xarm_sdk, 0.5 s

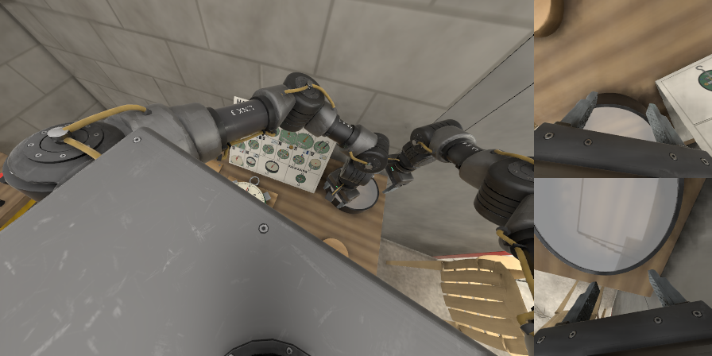R 638 -177 60, 0 0 -100, 75 66 0, 80. L 465 -37 59, 0 1 -100, 48 88 1, 80. Base. Head 34 63. Camera 102 35 726, 37 26 -89, 56 -83 0
right.set_servo_cartesian([638.3, -176.9, 60.2, -179.9, -0.1, 131.0])
right.set_gripper_position(618)
left.set_servo_cartesian([464.8, -37.4, 59.2, 179.5, 0.0, 151.4])
left.set_gripper_position(620)
base.move(0.0, 0.0, 0.0)
head.move(34.3, 63.1)

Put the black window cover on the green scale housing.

right.set_servo_cartesian([632.6, -171.4, 28.0, -179.8, -0.1, 131.0])
left.set_servo_cartesian([469.1, -42.9, 27.7, 179.8, 0.2, 151.4])
head.move(34.3, 63.0)
